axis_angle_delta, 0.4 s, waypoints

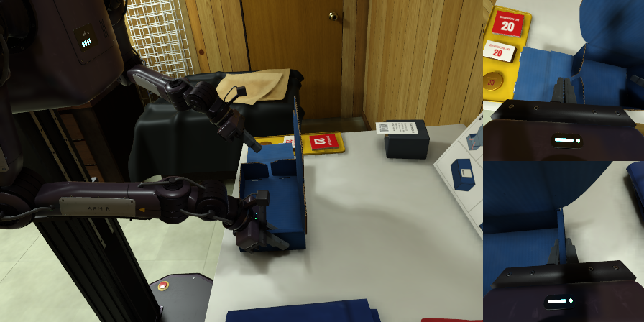R 463 -128 834, 64 12 -76, -1 -99 -17, 9. L 409 149 926, 61 -8 -78, -1 -100 9, 2. Base. Camera 486 -655 1405, -13 83 -54, 99 6 -15

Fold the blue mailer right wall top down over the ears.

right position: 0.0 -0.2 0.0; rotation: 0.99 -0.10 0.11 3.4; gripper: 0.4
left position: 2.6 7.0 1.6; rotation: -0.94 0.32 -0.06 9.2; gripper: 0.0
